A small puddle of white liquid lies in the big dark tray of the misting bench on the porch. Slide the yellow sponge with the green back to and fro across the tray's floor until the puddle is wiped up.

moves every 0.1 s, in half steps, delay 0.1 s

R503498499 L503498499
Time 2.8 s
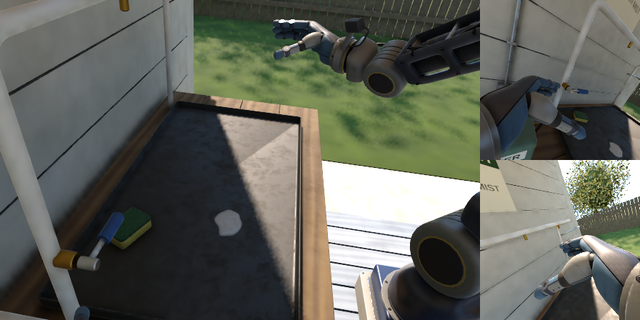C535 R520547416402520509503471596081t513490603i518589604m503590605r489590602e599511325 L477587291509528596598515486080t513510603i518411604m503411605r489410602e548518254

R492512498502496497500
R475532495504492489500
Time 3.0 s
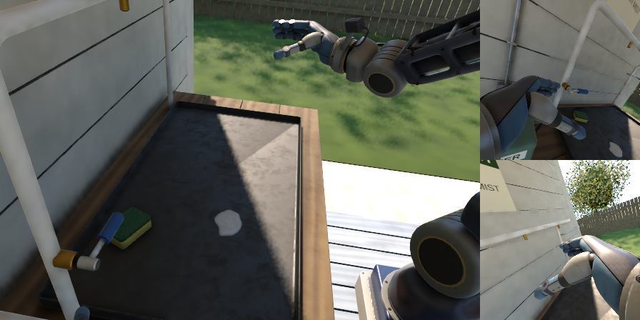C535 R519548416403521508501470596081t513490603i518589604m503590605r489590602e598510325 L477587290509528596598515486080t513510603i518411604m503411605r489410602e548518254

R458554492507486481500
R443568490510482476500
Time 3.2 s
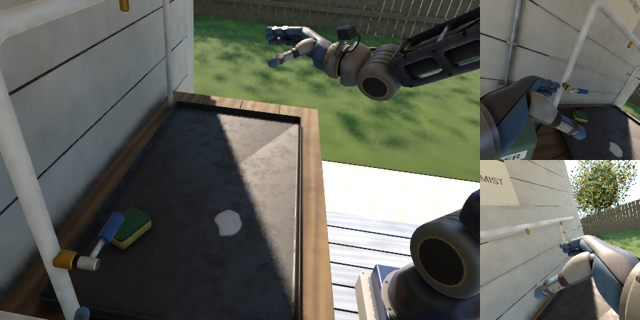C535 R516552415404526505497469595081t513490603i518589604m503590605r489590602e597510327 L477587290509528596598515486080t513510603i518411604m503411605r489410602e548518254

R435578487511480474500
R434580486510478471500
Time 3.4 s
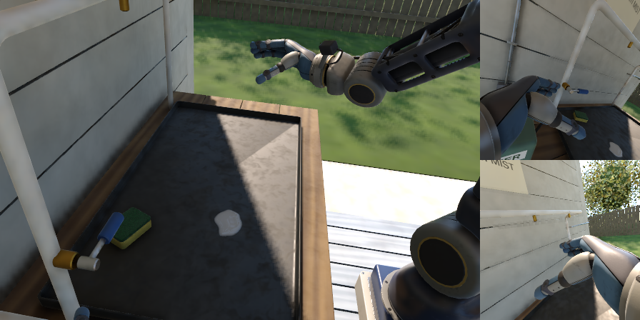C535 R507563414407537498484466593081t513490603i518589604m503590605r489590602e592510337 L477587290509528596598515486080t513510603i518411604m503411605r489410602e548518254

R435580487510478471500
R434580486512480472500
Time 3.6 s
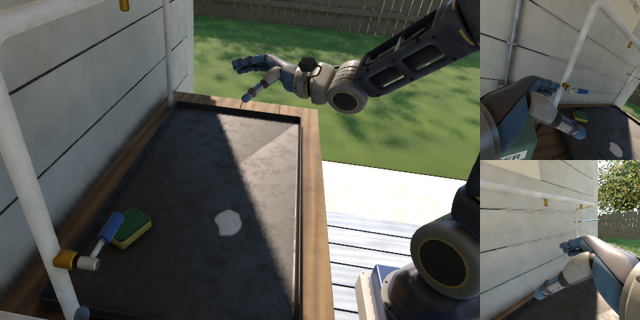C535 R500573412413548492473465590081t513490603i518589604m503590605r489590602e587510345 L477587290509528596598515486080t513510603i518411604m503411605r489410602e548518254

R434578486512480472500
R434578486510480471500
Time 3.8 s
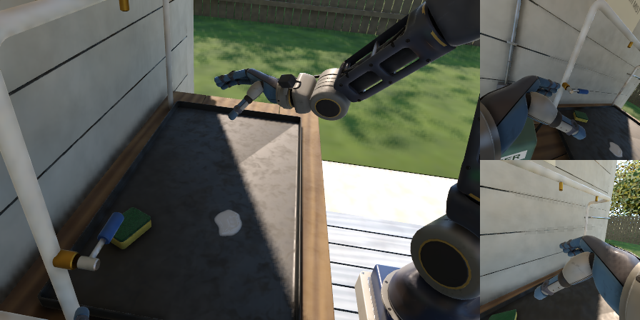C535 R492582411419557488462464585081t513490603i518589604m503590605r489590602e582512352 L477587291509528596598515486080t513510603i518411604m503411605r489410602e548518254

R434580486510480471500
R434580486509480473500
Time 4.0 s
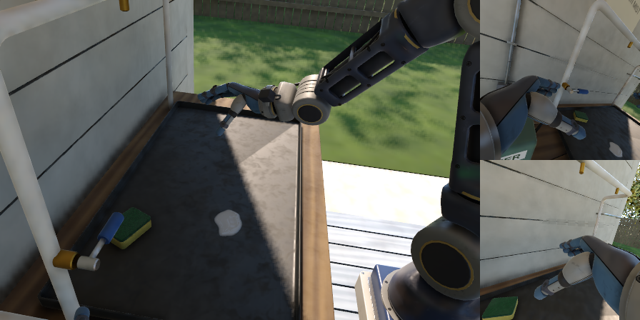C535 R485591409427566484452466581081t513490603i518589604m503590605r489590602e575514358 L477587291509528596598515486080t513510603i518411604m503411605r489410602e548518254

R434580486511478474500
R432580485512478472500
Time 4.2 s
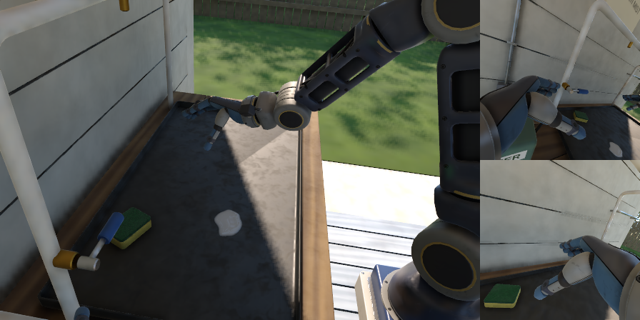C535 R478600408435574481442469575081t513490603i518589604m503590605r489590602e569518364 L477587291509528596598515486080t513510603i518411604m503411605r489410602e548518254

R431580487510480471500
R432580485510480471500
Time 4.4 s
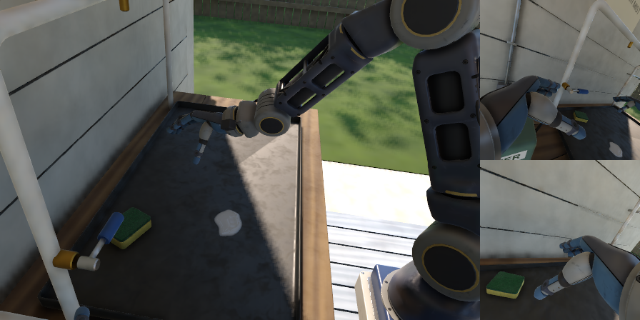C535 R470610406446581479433473569081t513490603i518589604m503590605r489590602e561522369 L477587291509528596598515486080t513510603i518411604m503411605r489410602e548518254

R432580485512480472500
R430578484512480472500
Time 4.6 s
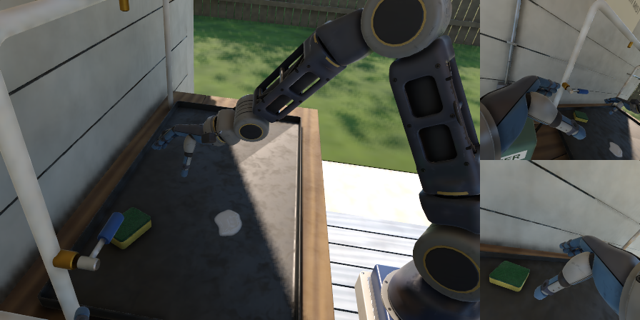C535 R463619405457588479425478563081t513490603i518589604m503590605r489590602e554527373 L477587291509528596598515486080t513510603i518411604m503411605r489410602e548518254

R441566486509482477500
R458548492507488484500
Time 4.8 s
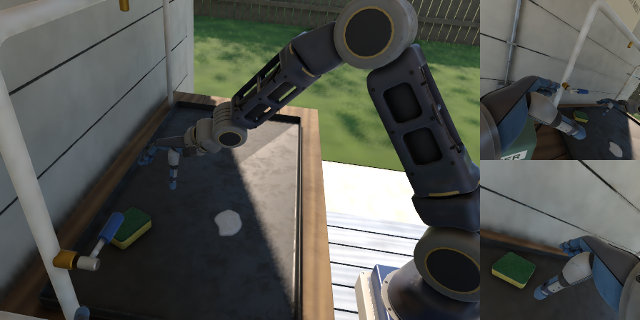C535 R456627403467592479419483556081t513490603i518589604m503590605r489590602e547533377 L477587291509528596598515486080t513510603i518411604m503411605r489410602e548518254

R477526496503494490500
R492508498
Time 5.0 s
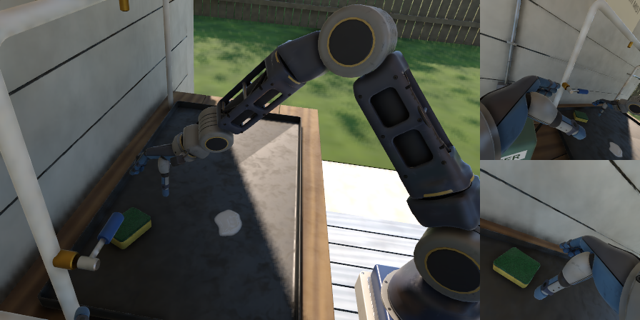C535 R453631403471594480417486554081t513490603i518589604m503590605r489590602e545536378 L477587291509528596598515486080t513510603i518411604m503411605r489410602e548518254

hold
R502498501502500501500
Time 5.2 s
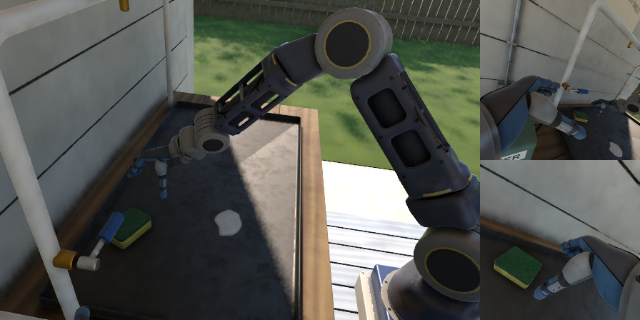C535 R453631403472594480417486554081t513490603i518589604m503590605r489590602e545537379 L477587291509528596598515486080t513510603i518411604m503411605r489410602e548518254

hold
hold
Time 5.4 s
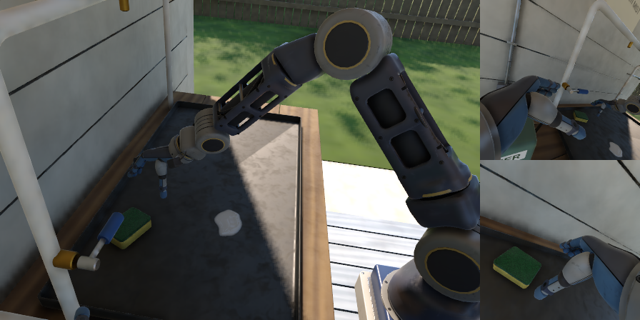C535 R453631403471594480417486554081t513490603i518589604m503590605r489590602e544537378 L477587290509528596598515486080t513510603i518411604m503411605r489410602e548518254

R503496499
hold
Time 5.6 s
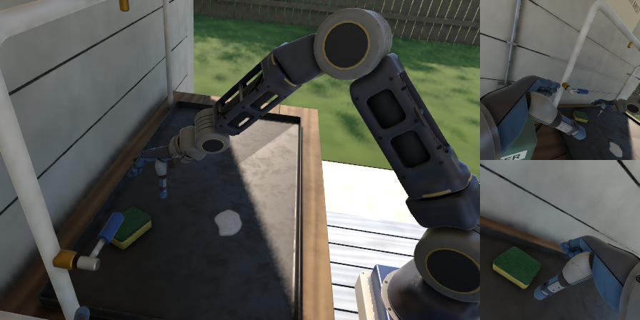C535 R453631403471594480417486554081t513490603i518589604m503590605r489590602e544537378 L477587291509528596598515486080t513510603i518411604m503411605r489410602e548518254

hold
R504496498
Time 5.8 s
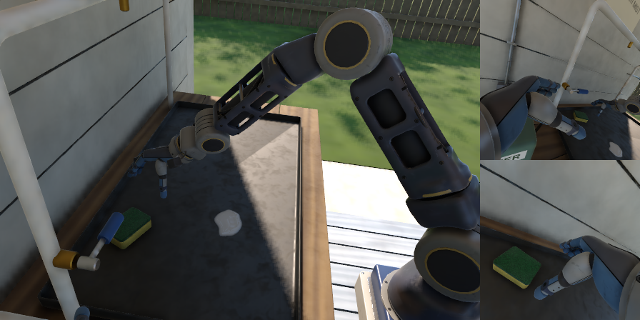C535 R453631403471594480417486554081t513490603i518589604m503590605r489590602e544536378 L477587291509528596598515486080t513510603i518411604m503411605r489410602e548518254

R504494498
hold
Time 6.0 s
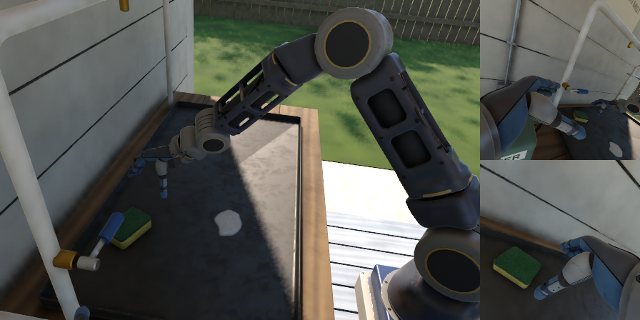C535 R453631403471594480417486554081t513490603i518589604m503590605r489590602e545536378 L477587291509528596598515486080t513510603i518411604m503411605r489410602e548518254

hold
hold
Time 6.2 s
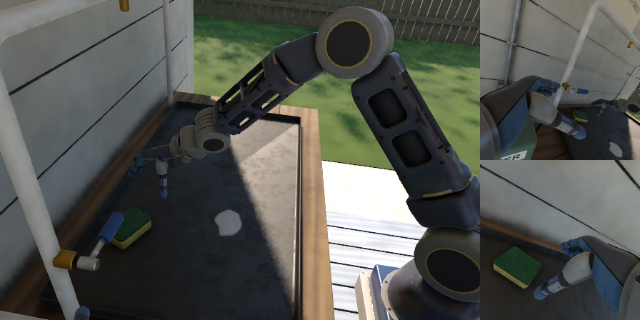C535 R453631403471594480417486554081t513490603i518589604m503590605r489590602e545536378 L477587291509528596598515486080t513510603i518411604m503411605r489410602e548518254

R484504476
R465512454500498500500
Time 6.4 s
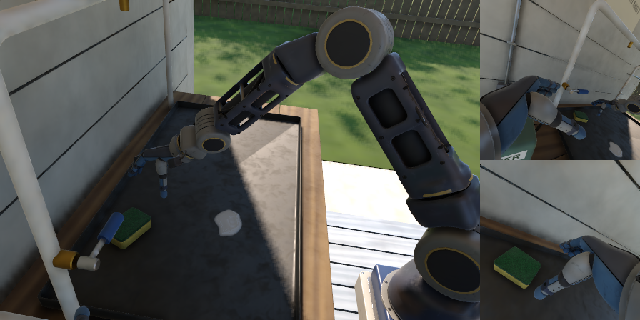C535 R452631401471594480417486554081t513490603i518589604m503590605r489590602e543536376 L477587291509528596598515486080t513510603i518411604m503411605r489410602e548518254

R460520446
R466530452
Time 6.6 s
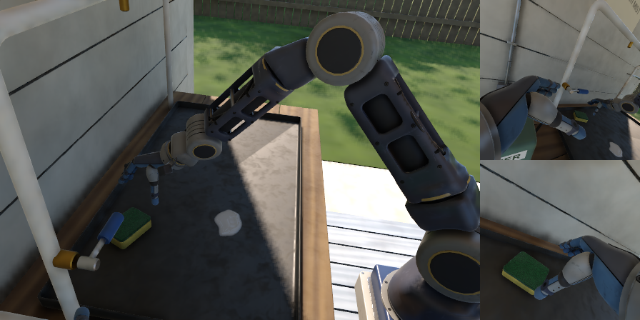C535 R447633395472594480416486553081t513490603i518589604m503590605r489590602e538538372 L477587291509528596598515486080t513510603i518411604m503411605r489410602e548518254

R474544461500498500500
R482556475
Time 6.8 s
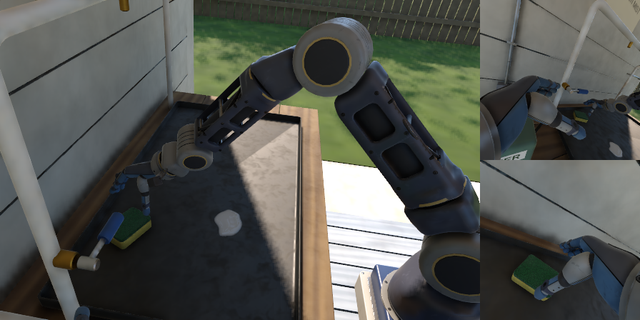C535 R444637391472594480416486553081t513490603i518589604m503590605r489590602e535539370 L477587291509528596598515486080t513510603i518411604m503411605r489410602e548518254

R493562489
R499560495
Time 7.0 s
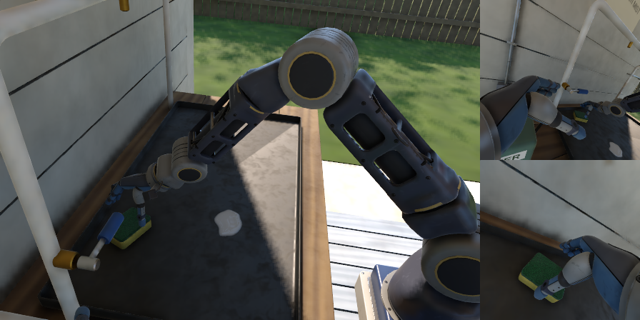C535 R442645389472594480416486552081t513490603i518589604m503590605r489590602e528545367 L477587291509528596598515486080t513510603i518411604m503411605r489410602e548518254

R502548501
R502534501
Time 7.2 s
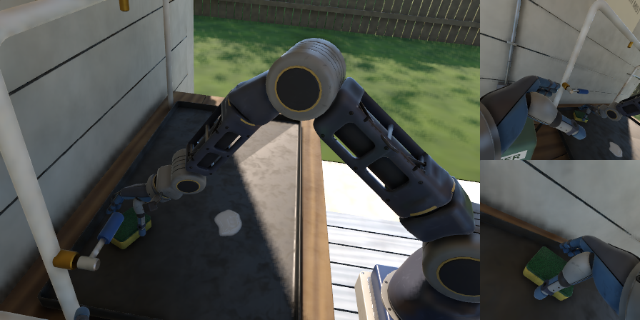C535 R442650389472594480416486552081t513490603i518589604m503590605r489590602e526547366 L477587290509528596598515486080t513510603i518411604m503411605r489410602e548518254

R502516501
hold
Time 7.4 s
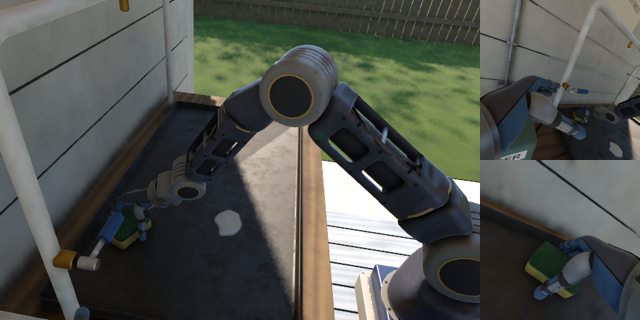C535 R442653389472594480416486552081t513490603i518589604m503590605r489590602e524550366 L477587290509528596598515486080t513510603i518411604m503411605r489410602e548518254

hold
hold
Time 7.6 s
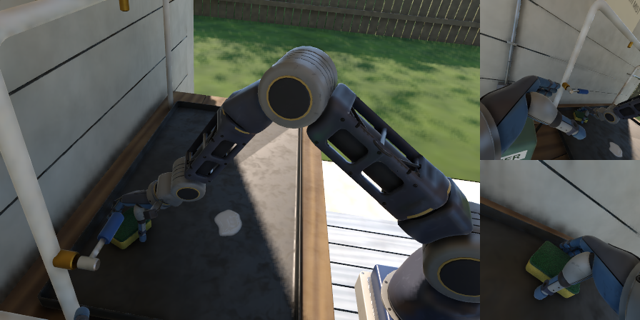C535 R442653389472594480416486552081t513490603i518589604m503590605r489590602e524550366 L477587290509528596598515486080t513510603i518411604m503411605r489410602e548518254

R503498499t500511501i500488501m500488500r500488500
hold
